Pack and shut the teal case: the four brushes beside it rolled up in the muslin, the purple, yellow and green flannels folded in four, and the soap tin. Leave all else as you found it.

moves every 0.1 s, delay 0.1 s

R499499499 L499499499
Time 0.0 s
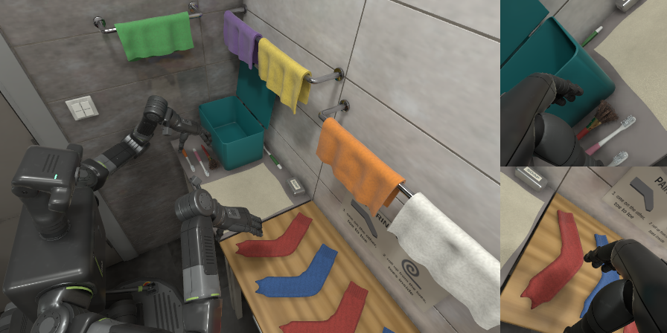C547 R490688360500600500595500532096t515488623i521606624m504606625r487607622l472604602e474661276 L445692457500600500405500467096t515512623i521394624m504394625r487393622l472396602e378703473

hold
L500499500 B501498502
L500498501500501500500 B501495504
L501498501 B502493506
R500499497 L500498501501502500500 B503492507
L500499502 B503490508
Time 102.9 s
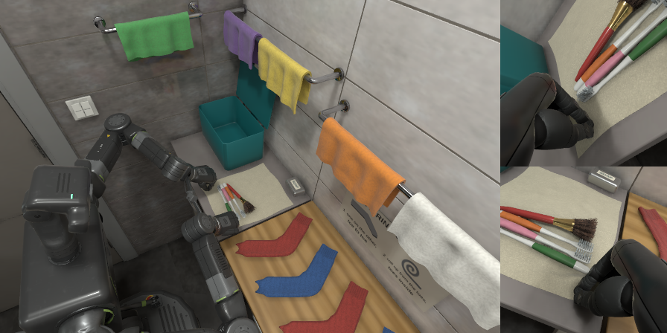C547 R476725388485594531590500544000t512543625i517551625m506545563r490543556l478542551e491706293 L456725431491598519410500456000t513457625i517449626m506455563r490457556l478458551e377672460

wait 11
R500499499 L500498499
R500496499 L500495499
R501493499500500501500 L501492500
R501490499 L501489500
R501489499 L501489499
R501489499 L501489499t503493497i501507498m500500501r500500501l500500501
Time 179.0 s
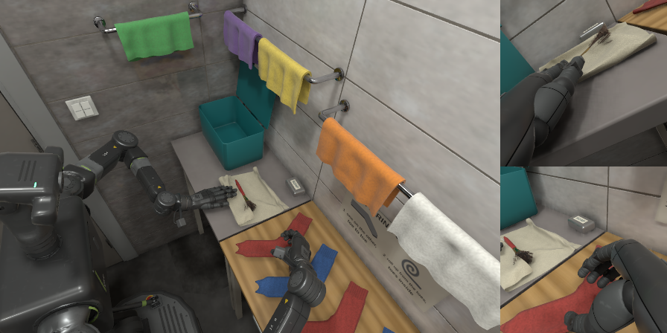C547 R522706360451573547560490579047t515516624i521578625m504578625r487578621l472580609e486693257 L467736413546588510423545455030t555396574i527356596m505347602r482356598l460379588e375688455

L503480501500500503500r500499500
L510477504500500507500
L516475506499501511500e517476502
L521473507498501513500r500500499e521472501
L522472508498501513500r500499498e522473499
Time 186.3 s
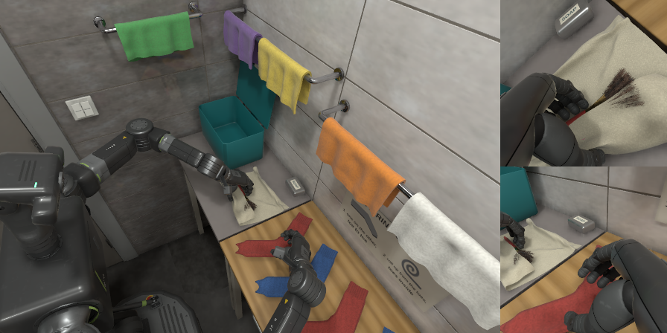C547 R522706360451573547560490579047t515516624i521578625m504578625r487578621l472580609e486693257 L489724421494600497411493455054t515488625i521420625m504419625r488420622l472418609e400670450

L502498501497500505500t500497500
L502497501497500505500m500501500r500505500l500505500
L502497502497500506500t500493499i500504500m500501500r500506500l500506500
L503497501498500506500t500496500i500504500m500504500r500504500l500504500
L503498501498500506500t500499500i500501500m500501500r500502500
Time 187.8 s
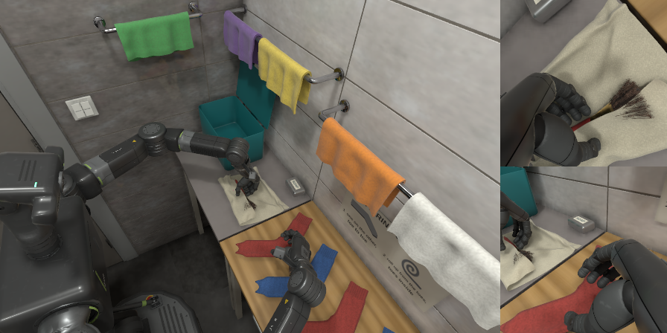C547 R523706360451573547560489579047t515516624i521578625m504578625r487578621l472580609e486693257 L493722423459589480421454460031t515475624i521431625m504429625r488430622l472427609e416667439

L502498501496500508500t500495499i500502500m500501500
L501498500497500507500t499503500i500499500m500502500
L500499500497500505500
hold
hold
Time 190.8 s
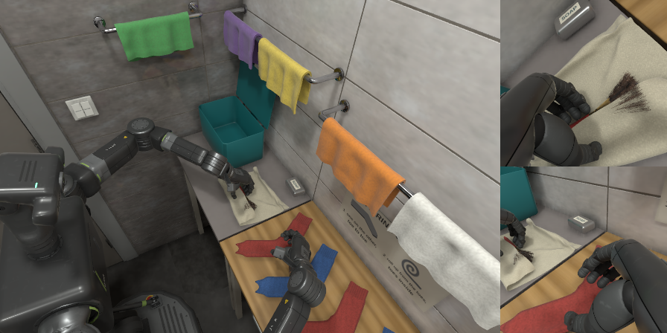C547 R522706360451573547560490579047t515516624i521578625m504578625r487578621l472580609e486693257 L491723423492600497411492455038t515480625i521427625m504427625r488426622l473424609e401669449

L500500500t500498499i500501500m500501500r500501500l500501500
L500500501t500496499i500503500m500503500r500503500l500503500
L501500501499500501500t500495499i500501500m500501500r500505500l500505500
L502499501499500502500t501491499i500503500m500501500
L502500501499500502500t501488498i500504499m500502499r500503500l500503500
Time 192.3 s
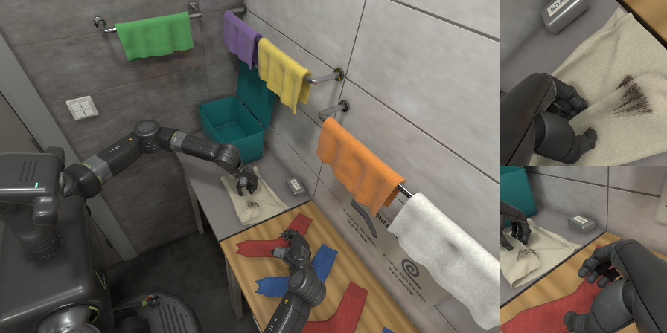C547 R523707360451573547560490579047t515516624i521578625m504578625r487578621l472580609e486693257 L494724424474596487414471458014t516464623i521436625m504434625r488436621l472435609e410669444

L502498501494500511500t499503501i500498500m500504500l500502500
L502498501494500511500t500499500i500502500m500501500r500505501l500505500
L502499501495500510500t500493498i500505499m500501499
L502499501495500510500t501489497i500508498m500502499
L502499502495500511500t501492498i500505498m500502499
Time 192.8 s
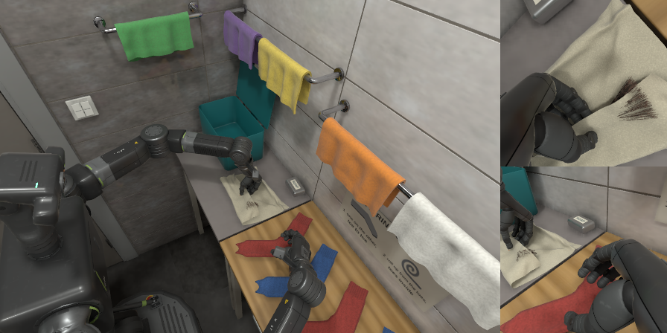C547 R523706360451573547560490579047t515516624i521578625m504578625r487578621l472580609e486693257 L495723424456587478422451461011t515464624i521439625m504438625r488442622l472440609e419668437

L502500501495500511500t501496499i500503499m500501500
L501500501495500510500l501501500
L500500501496500508500r500501499
L500500501497500506500
hold
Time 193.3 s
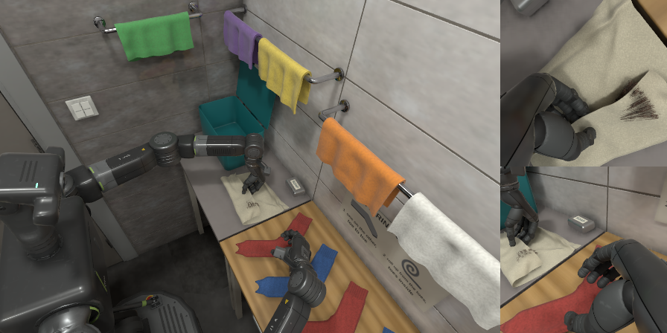C547 R523707359451573547560490579047t515516624i521578625m504578625r487578621l472580609e486693257 L495723425442577471431436466006t516461623i521442625m504439625r488443622l473441609e428669426

hold
L498499500500500500500t500498500i500501500
hold
Lr500501500l500501500
Lt500498499i500502499m500501500
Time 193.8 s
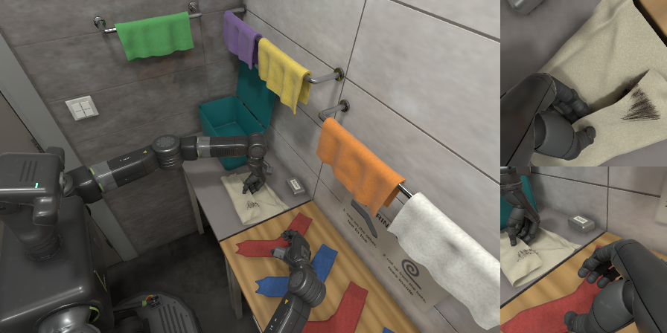C547 R522706359451573547560489579047t515516624i521578625m504578625r487578621l472580609e486693257 L496723425441575471433434467004t516460623i521443625m504440624r488444621l473442609e429669425

hold
Li500501500l500501500
hold
hold
hold
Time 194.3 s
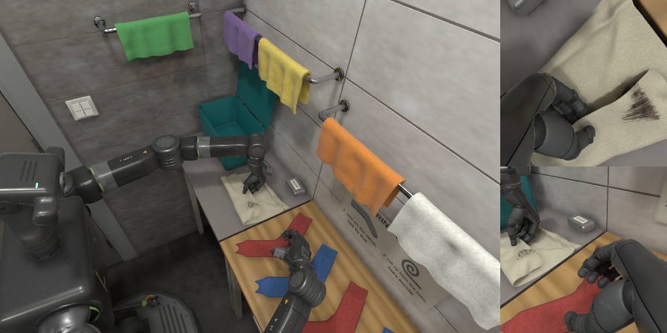C547 R523706359451573547560489579047t515516624i521578625m504578625r487578621l472580609e486693257 L496723425441575471433434467002t516459622i521444624m504441624r488445621l473443609e429669425

Lt500499500
hold
hold
hold
Lt500500501
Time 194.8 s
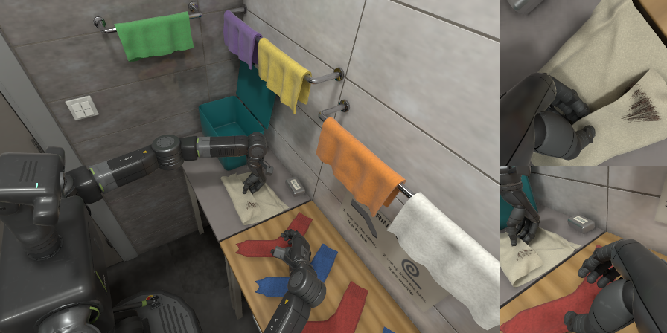C547 R523706359451573547560489579047t515516624i521578625m504578625r487578621l472580609e486693257 L496723425441575471433434467002t516459622i521444624m504441624r488445621l473443609e429669425

hold
Lt500501500r500501500
Lt500503501i500498501m500499501l500501500
Lr500502500
hold
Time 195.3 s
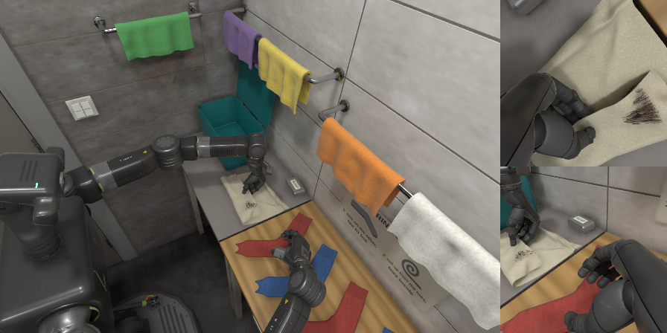C547 R523707359451573547560489579047t515516624i521578625m504578625r487578621l472580609e486693257 L496723425441575471433434467005t515462624i521443625m504440625r488445621l473444609e429669425

hold
Li500501500
Ll500501500
hold
Lm500501500
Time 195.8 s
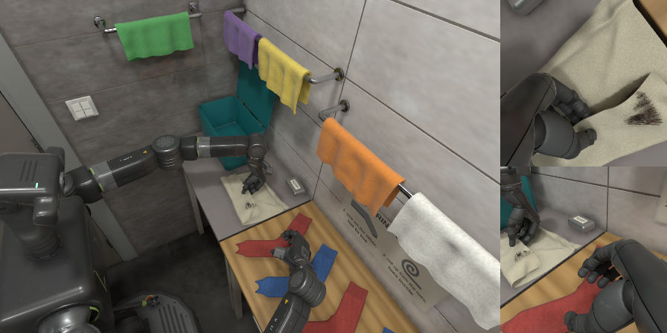C547 R523706359451573547560489579047t515516624i521578625m504578625r487578621l472580609e486693257 L496723425441575471433434467006t515463624i521443625m504440625r488447621l473445609e429669425

hold
hold
L499499500501500498500t500499500
L499498500503500496500t500501500i500499500m500499500r500498501l500498500
L500497501504500492500t500504500i500496500m500497500r500493501l500493500e487496516
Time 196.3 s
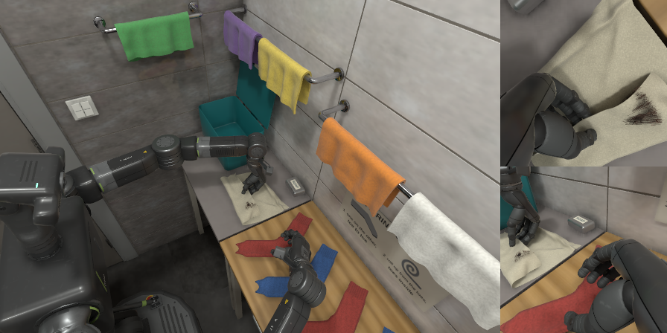C547 R523707359451573547560489579047t515516624i521578625m504578625r487578621l472580609e486693257 L496723425442576471432435466006t515463624i521443625m504441625r488447621l472445609e428668427

L500497501505500490500t500503500i500497500m500499500r500493500
L501496501505500488500t500508500i500492500m500494500r500490500l501492500
L501497500506500488500t500503500i500498500m500499500r500496500l500496500
L500496499506500488500t500507500i500493500m500494500r500493500l500492500
L499496498505500489500t500502500i500498500m500498500r500498500l500496500
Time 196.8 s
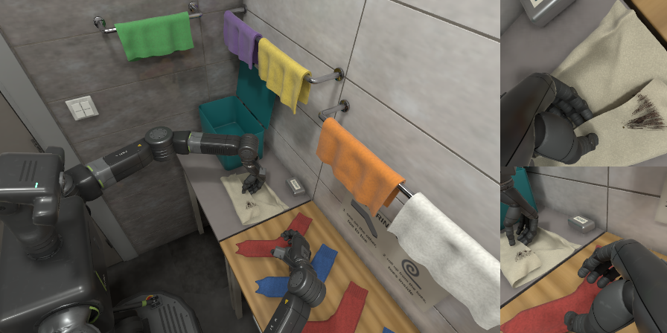C547 R522706360451573547560489579047t515516624i521578625m504578625r487578621l472580609e486693257 L497722425457588479421453461018t515470624i521437625m504437625r488436622l473436609e419667437

L497495497505500490500t500507500i500493500m500493500r500493500l500492500
L495494496505500490500t500502500i500498500m500498500r500498500l500498500
L493494496505500490500t500507500i500494500m500493500r500493500l500494500
L493494496504500490500t500502500i500498500m500498500r500498500l500498500
L494494496504500490500t500507500i500493500m500493500r500493500l500493500e486496510
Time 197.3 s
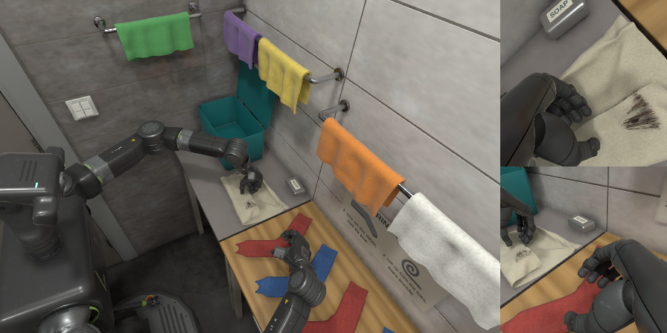C547 R522706360451573547560489579047t515516624i521578625m504578625r487578621l472580609e486693257 L496720424474596488414471458033t515477624i521430625m504429625r488429622l473427609e410666444

L494494495505500490500t500502500i500498500m500498500r500499500l500498500
L494494495505500490500t500507500i500494500m500494500r500494500l500494500
L494495495505500490500t500502500i500499500m500499500r500498500l500499500
L494496496505500491500t500507500i500494500m500494500r500493500l500494500
L493498496504500492500
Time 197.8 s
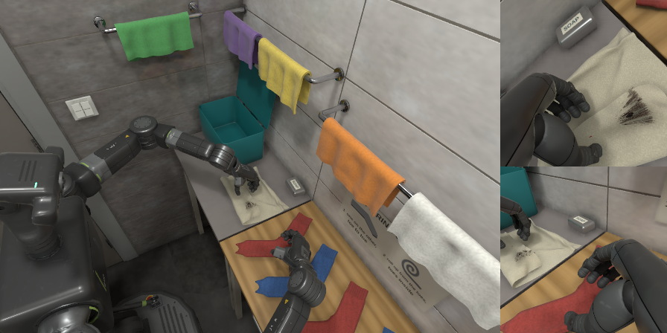C547 R522706360451573547560490579047t515516624i521578625m504578625r487578621l472580609e486693257 L495718422492600496411491456044t515483624i521424625m504424625r488423622l472421609e404665448

L491502495503500494500
L490505495t500501500r500499500
L492507496500500500500
L495508498499500502500m500501500r500501500
L497508499498500504500
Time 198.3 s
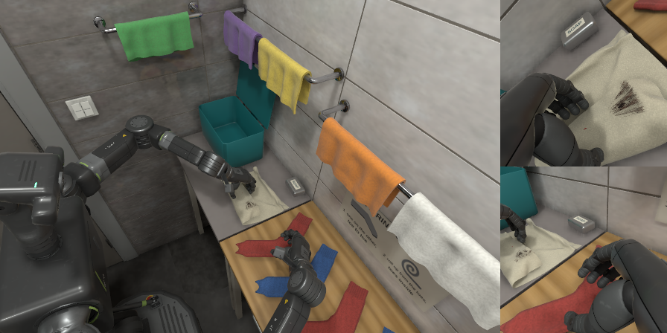C547 R522706360451573547560490579047t515516624i521578625m504578625r487578621l472580609e486693257 L491720420498600499410498456053t515487624i521420625m504419625r488418622l472417609e401667450

L498508499497500505500
L499506500497500505500
L499504500
L499501500
L499500499500500501500
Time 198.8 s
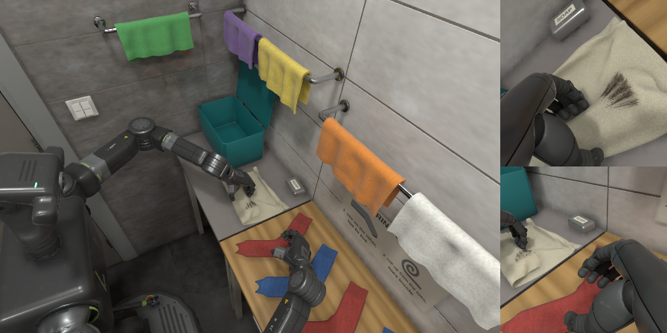C547 R522706360451573547560490579047t515516624i521578625m504578625r487578621l472580609e486693257 L491724420491600496411490456052t515487624i521420625m504420625r488419622l472417609e402668449

hold
hold
hold
L498499500501500496500m500499500r500499500
L497499499503500493500
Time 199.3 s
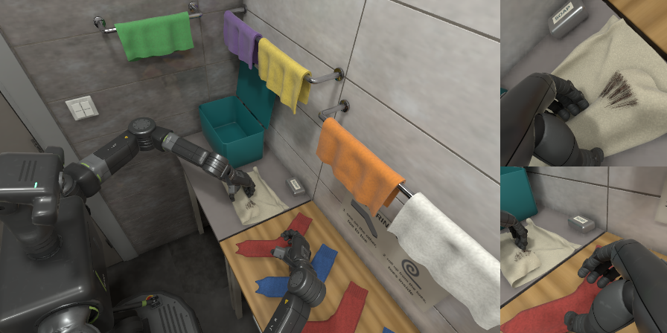C547 R522706360451573547560490579047t515516624i521578625m504578625r487578621l472580609e486693257 L491724420491599496411490456052t515487624i521420625m504420625r488419622l472417609e402668449

L497500499503500493500
L498500499502500494500t501499500r500502500l500502500e495499503
L499501500501500497500t501494500i500503500m500502500r500507500l500506500
L500501501t501490499i500505500m500503500
L501501501500500501500t501488499i500506500m500504500
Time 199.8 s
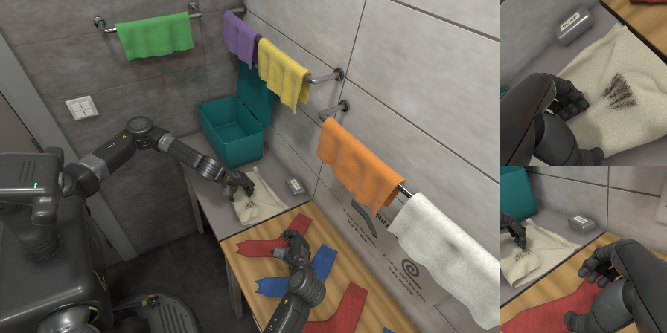C547 R522706360451573547560489579047t515516624i521578625m504578625r487578621l472580609e486693257 L490723420500600499410500456050t515486624i521421625m504420625r488423622l472421610e400668450

L501501501t501488498i500506499m500504499r500503500l500503500
L501502501500500501500i500506499m500504499r500504500l500503500
L501502501t501490498i500506499m500504499r500504500l500504500
L501502501499500501500t501491499m500503500r500503500
Lr500502499l500502500
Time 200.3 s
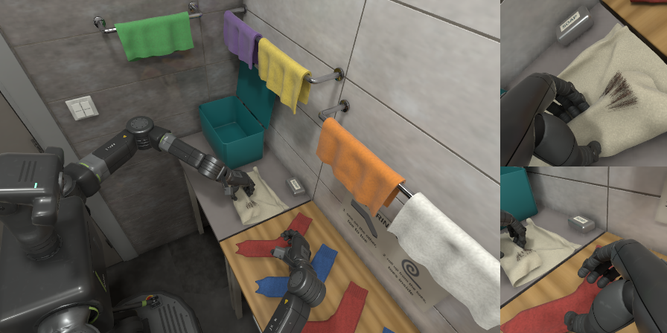C547 R522706360451573547560489579047t515516624i521578625m504578625r487578621l472580609e486693257 L491723420498600499410498456036t515477623i521427625m504426624r488427622l472426609e401668450

L500500501500500501500t500495500i500504500m500503500r500502499l500503500
L500500501500500501500t500495500i500504500
L501500501i500504500l500503500
L501501501499500501500m500502500l500503500
Lt500500501
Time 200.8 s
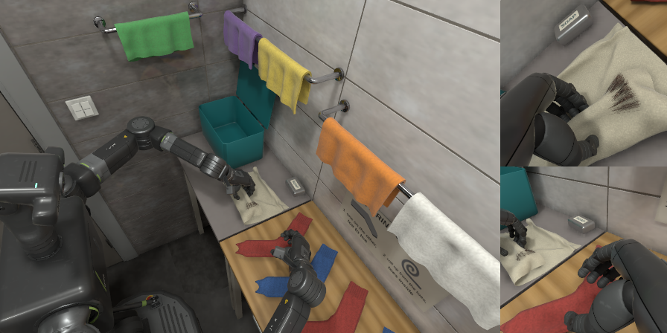C547 R522706360451573547560489579047t515516624i521578625m504578625r487578621l472580609e486693257 L492723420497600498410496456027t515471623i521430625m504429624r488430621l472430609e402668449

Lt500501501i500502500r500499500l500502500
Lt500502500
Lt500501500l500502500
Lt500501500
Lm500501501r500499500
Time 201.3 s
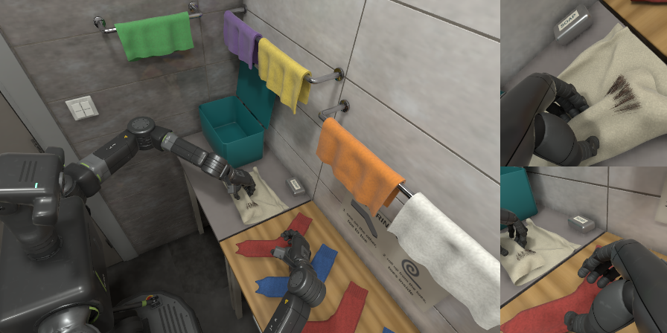C547 R522706360451573547560490579047t515516624i521578625m504578625r487578621l472580609e486693257 L492723421496600497410495456028t515474624i521431625m504430625r488429621l472433610e402668449

Lt500501500
hold
hold
L500501501499500503500i499500500
L501500502498500506500i500499500l500498500
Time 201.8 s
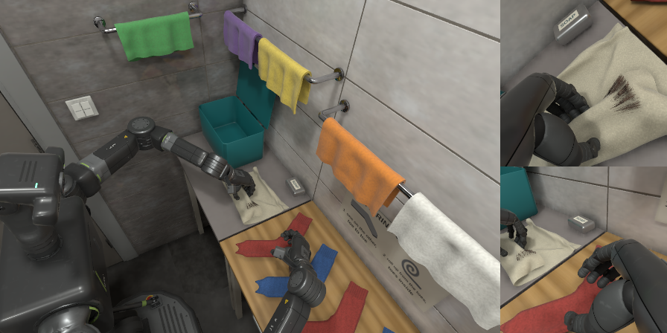C547 R522706360451573547560489579047t515516624i521578625m504578625r487578621l472580609e486693257 L492723421496600497410495456030t515475624i521431625m504431626r488428621l472434610e402668449

L502500502497500508500t500500501r500501500l500495500
L502499501496500508500t500499501i500501500m500501500r500502500
L502498501496500508500t500497500i500502500m500502500r500507500l501502500
L502498501496500508500t500492498i500505499m500504499r500508500l501505500
L502498502496500508500t500488497i500507499m500505499r500507500l500506500
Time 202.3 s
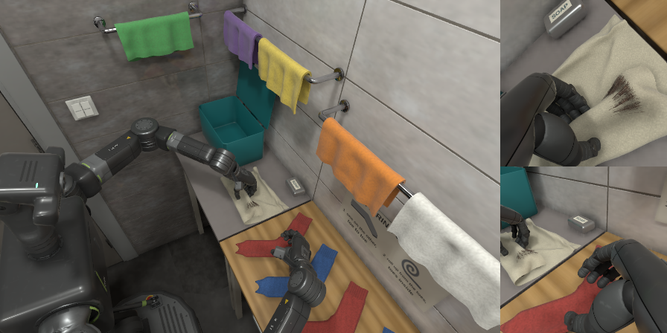C547 R523706360451573547560490579047t515516624i521578625m504578625r487578621l472580609e486693257 L493723421482598491412480457027t515474624i521432625m504432626r488433621l472431610e407667446

L501498501496500508500
L501498501496500508500r500502500
L502498501496500508500m500501500r500502500l500502500
L502498502497500507500t500501501r500500501l501500500
L502499501497500507500t500506502i500498501m500499501r500497500l500497500
